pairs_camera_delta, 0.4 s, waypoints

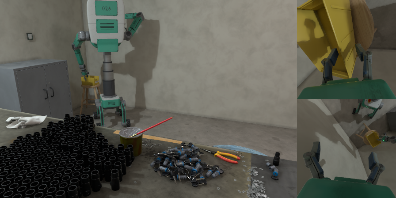R -392 -999 3300, 0 96 29, -95 10 -31, 116. L -956 -313 3409, 12 79 60, -31 61 -73, 50. Base. Camera 1248, 0 -96 -29

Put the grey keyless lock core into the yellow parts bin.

R: position x=+0 y=+0 z=+0 | L: position x=-6 y=-69 z=-34 rotation rx=-0.9 ry=+0.0 rz=+0.0 | base forward=+0 left=+0 turn_left=+0.0
